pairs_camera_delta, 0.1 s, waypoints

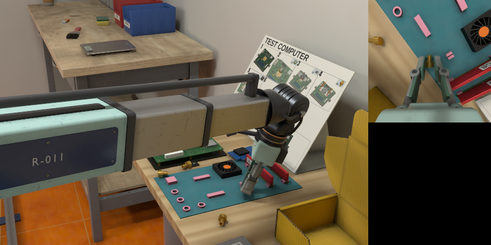R 153 150 1099, -32 84 44, 17 -41 90, 17. Base. Camera 628, -1 -91 -42

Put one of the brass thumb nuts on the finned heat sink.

position x=-49 y=-66 z=+45 rotation rx=-2.6 ry=+7.9 rz=-17.2 grip=-16 | base forward=+0 left=+0 turn_left=+0.0
